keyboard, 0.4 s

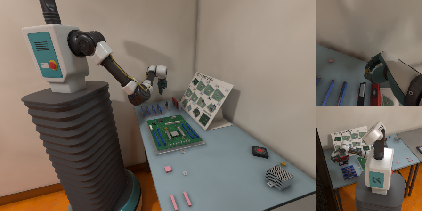R 0 388 1135, 0 100 3, 1 -3 100, 9, tips 15 35 125, 23 59 125, 6 59 125, -10 43 56, -22 42 51. Base. Camera 510, -2 41 91, 100 6 0

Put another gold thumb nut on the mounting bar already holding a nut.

> r1 s2 x9 B -46 -15 -9.2
